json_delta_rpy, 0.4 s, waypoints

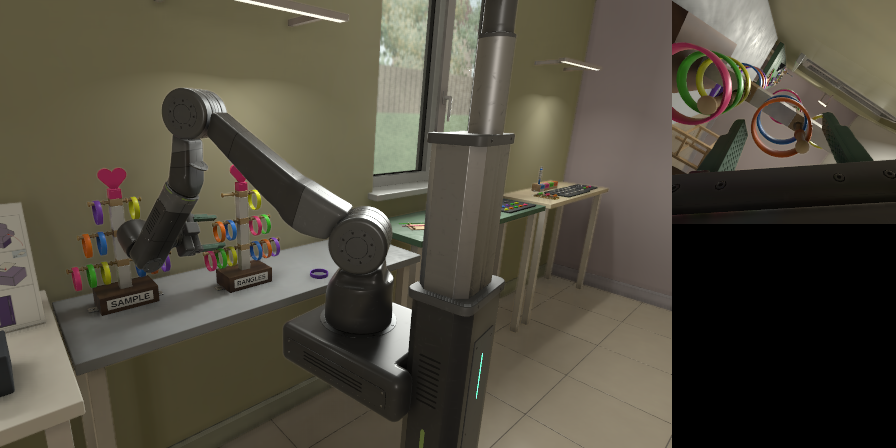R 572 22 179, 2 -99 -13, 60 -9 79, 76. Base. Camera -419 636 522, 63 -73 -27, -75 -66 3

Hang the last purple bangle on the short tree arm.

{"arm": {"position": {"x": -6.3, "y": 12.4, "z": 6.1}, "rotation": {"roll": 1.6, "pitch": 0.2, "yaw": 0.0}}, "base": {"forward": 0.0, "left": -0.1, "turn_left": 0.0}}
